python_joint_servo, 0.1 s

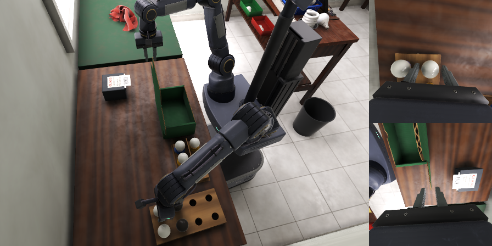R joints -11 12 4 78 -20 95 -66, 434 -225 240, -1 0 -100, 99 -17 -1, 25. L joints 1 38 -21 65 -1 61 -27, 604 371 58, 21 -3 -98, -16 -99 0, 58. Torso joints 353. Camera 636 579 944, -25 -50 -83, -92 38 5
right.servo_j([-0.190, 0.216, 0.073, 1.362, -0.352, 1.657, -1.149])
right.gripper.move(0.025)
left.servo_j([0.026, 0.669, -0.362, 1.134, -0.020, 1.073, -0.468])
left.gripper.move(0.058)
torso.move(0.353)

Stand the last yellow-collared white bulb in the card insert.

left.servo_j([0.027, 0.669, -0.362, 1.132, -0.020, 1.075, -0.468])
left.gripper.move(0.043)
